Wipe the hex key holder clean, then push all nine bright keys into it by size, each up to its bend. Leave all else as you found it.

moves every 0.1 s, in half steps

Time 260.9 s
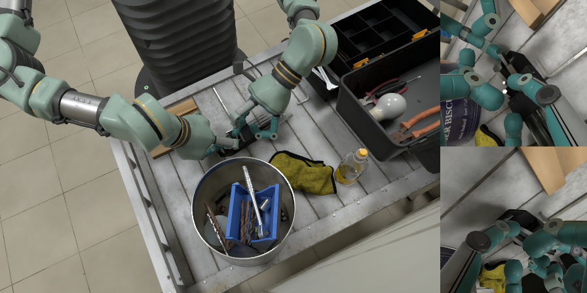C564 R481653325536590524559458569010t500500646i517510608m483509608e395593338 L493652333435562457473533590010t500501647i516490608m484490608e532635425

hold
Lt500509504
hold
hold
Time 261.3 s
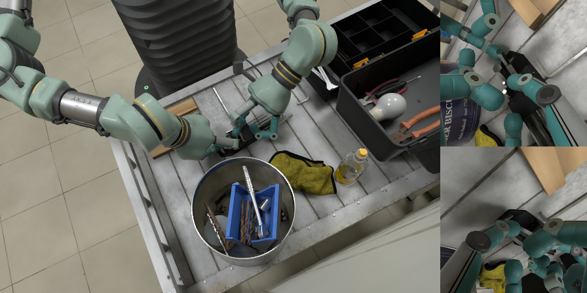C564 R481653325536590524559458569010t500500646i517510608m483509608e395593338 L493652333435562457473533590010t500501647i516490608m484490608e532635425

hold
hold
Rt500501500 Lt500508504
hold
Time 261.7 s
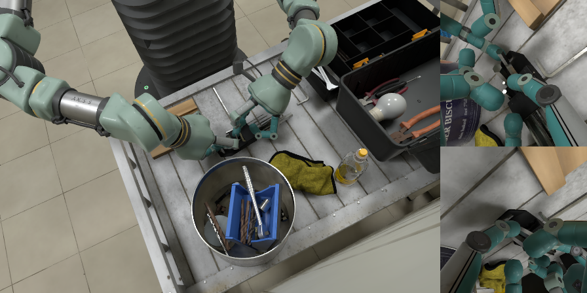C564 R481653325536590524559458569010t500500647i517510608m483509608e395593338 L493652333435562457473533590010t500500647i516490608m484490608e532635425

Lm500501500
hold
hold
Lt500508503
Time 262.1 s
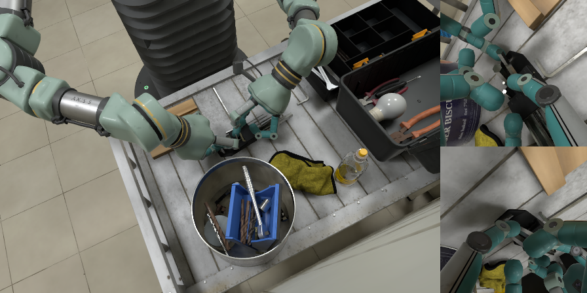C564 R481653325536590524559458569010t500500647i517510608m483509608e395593338 L493652333435563457473533590010t500500647i516490608m484490608e532635425

hold
hold
hold
hold
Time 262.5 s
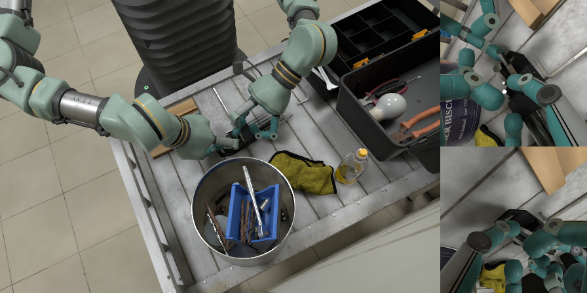C564 R481653325536590524559458569010t500500647i517510608m483509608e395593338 L493652333435563457473533590010t500500647i516490608m484490608e532635425

hold
Lt500507504
hold
hold
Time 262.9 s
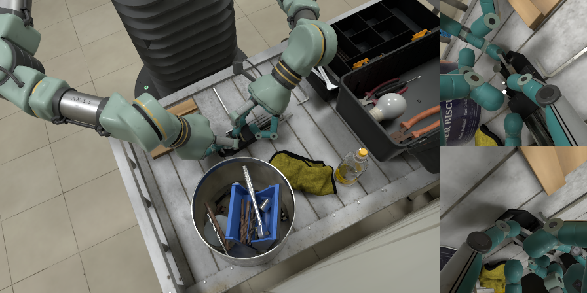C564 R481653325536590524559458569010t500500647i517510608m483509608e395593338 L493652333435563457473533590010t500500647i516490608m484490608e532635425

hold
Lt500507503
hold
hold
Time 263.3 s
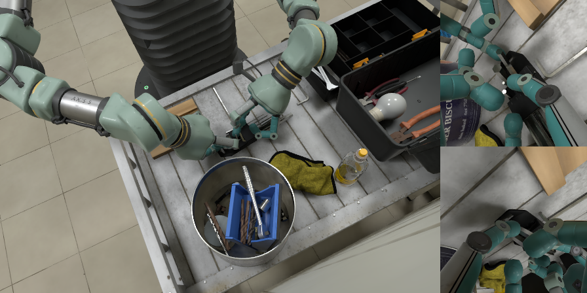C564 R481653325536590524559458569010t500500647i517510608m483509608e395593338 L493652333435563457473533590010t500500647i516490608m484490608e532635425

Lm500502500
hold
hold
hold
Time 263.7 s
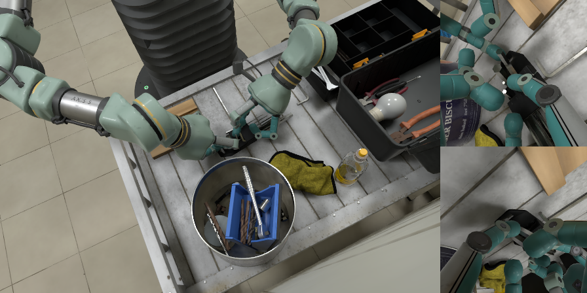C564 R481653325536590524559458569010t500500647i517510608m483509608e395593338 L493652333435563457473533590010t500500647i516490608m484491608e532635425

hold
hold
Lt500506503
Lm499501500
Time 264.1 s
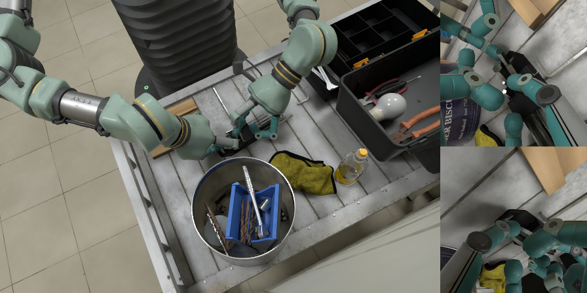C564 R481653325536590524559458569010t500500647i517510608m483509608e395593338 L493652333435563457473533590010t500500647i516490608m484491608e532635425

hold
L500510502
Rt500500499 L500500502m499501501
L498488500
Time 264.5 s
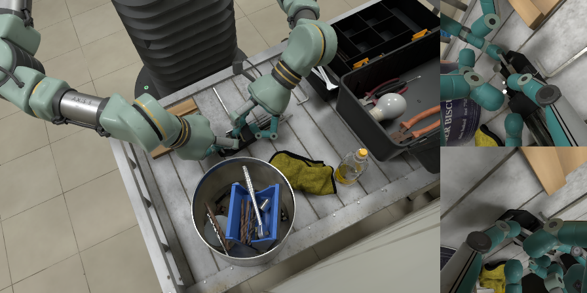C564 R481653325536590524559458569010t500500646i517510608m483509608e395593338 L493651333435563458473533590010t500501647i516490608m483491608e533635425

L498480500t500506502
L502472504t500504501
L511466507t500498499m501499500
L521470510500500500500t500495498
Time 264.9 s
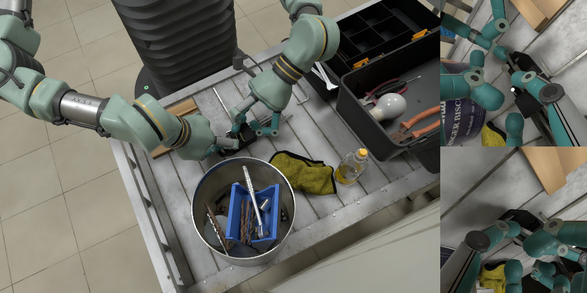C564 R481653325536590524559458569010t500500646i517510608m483509608e395593338 L494647333435563458473533590013t500505649i516490608m483491609e534634424

L529486513502502498500t500495498
Rt500501501 L532500515504504496500
Rt500500501 L523510512504504496500t500498499
L515510507502504496500
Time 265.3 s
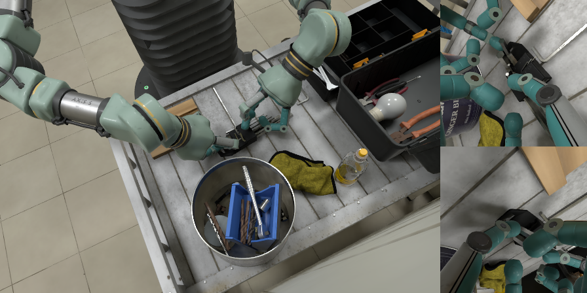C564 R481653325536590524559458569010t500500647i517510608m483509608e395593338 L499648335436565460475532591010t500500647i516490608m484490609e538632425

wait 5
L500498504
hold
hold
L500498502
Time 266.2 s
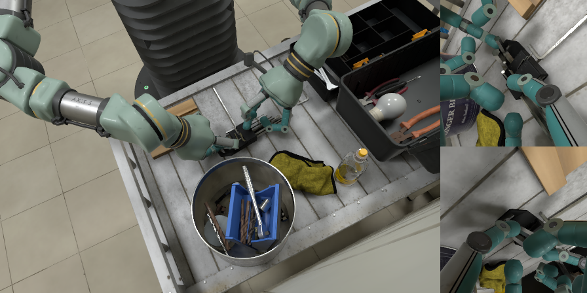C564 R481653325536590524559458569010t500500647i517510608m483509608e395593338 L500648335436566461476532592010t500500647i516490608m484490609e538632426

hold
hold
Rt500500499
hold
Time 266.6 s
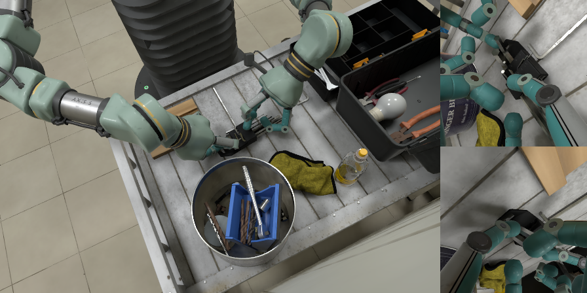C564 R481653325536590524559458569010t500500647i517510608m483509608e395593338 L500649335436566461476532592010t500500647i516490608m484490609e538632426

hold
hold
Rt500500501
hold
hold
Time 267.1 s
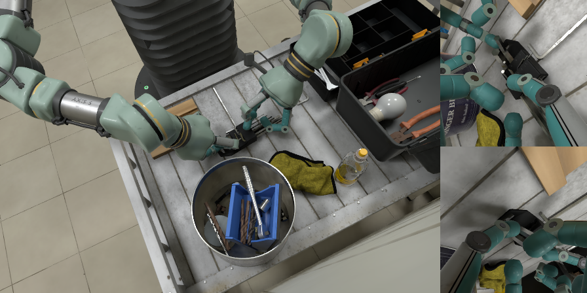C564 R481653325536590524559458569010t500500647i517510608m483509608e395593338 L500649335436566461476532592010t500500647i516490608m484490609e538632426

hold
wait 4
Rt500500499
hold
hold
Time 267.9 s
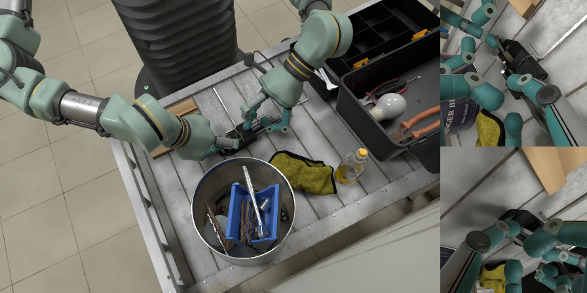C564 R481653325536590524559458569010t500500646i517510608m483509608e395593338 L500649335436566461476532592010t500500647i516490608m484490609e538632426

R494490503 L500500502502498500500
R490480505t500500501 L502502502502498502500
R489460509 L502508502504496504500
R493448515500504500500 L502514502504496504500
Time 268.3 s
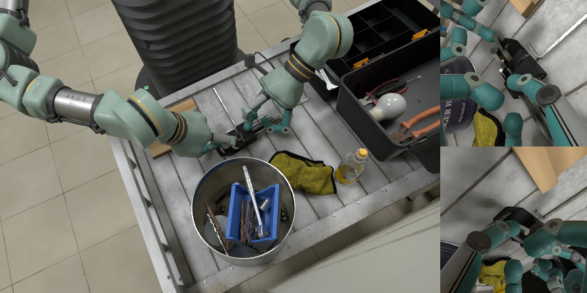C564 R480649326537590524559458569010t500500647i517510608m483509608e393592338 L500650335436566461474530592010t500500647i516490608m484490609e538632426

R500452516500514502500 L502518504
R506468516501526506500 L500520504502498502500
R509482513501536508500e504502500 L500518504
R511492511503542510500e508508501 L502518504
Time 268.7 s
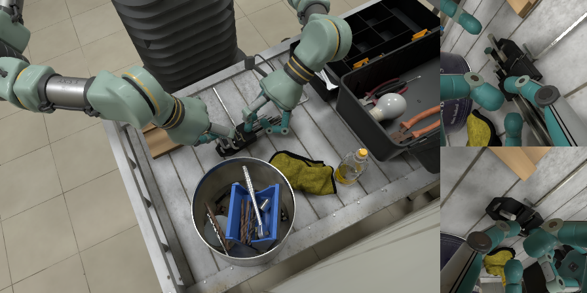C564 R481644328537591518571460558010t500500647i517510608m483509608e392589337 L500652336435565461473529592012t500496644i516490608m484490609e537633426

R513498509503544510500 Lt500505503
R513498509503544510500
R513498509501544510500 Lt500507504
R513498511501546510500 Lt500508505
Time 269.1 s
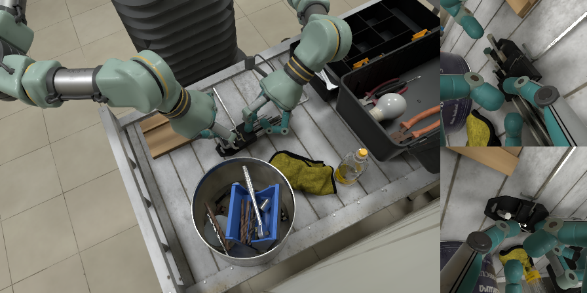C564 R483644329535593510586464536010t500500647i517510608m483509608e393590337 L500652336435565461473529592013t500495643i516490608m484490609e537633427

R513498511501546510500 Lt500509505
R513498511503546510500 Lt500510506
R513498509503544510500 Lt500511506
R513498509503544510500 Lt500512507
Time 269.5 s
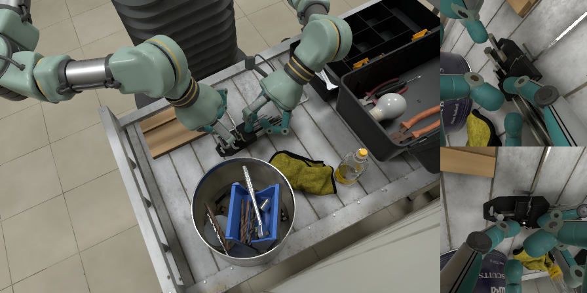C564 R485644331531595502594469510010t500500647i517510608m483509608e396590337 L500652336435565460473529592012t500496644i516490608m484490609e537633427

R513498509501546510500 Lt500513507
R513498509501546510500 Lt500514507
R511500509501544510500 L502516502t500514507
R511504509501538510500 Lt500515508
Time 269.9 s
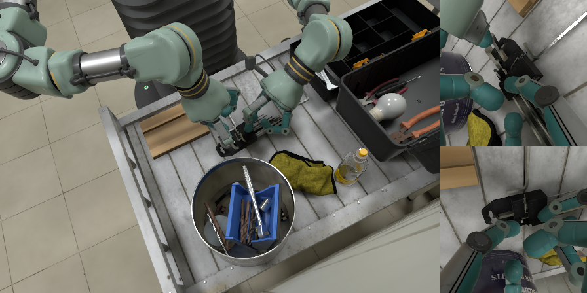C564 R487644332525597495595475484010t500500647i517510608m483509608e401590338 L500651336435564460473529592012t500497645i516490608m484490609e537633426

R509518507501526506500 Lt500516508
R506530503500514504500
R502538500 Lt500517508
R500532498500502500500
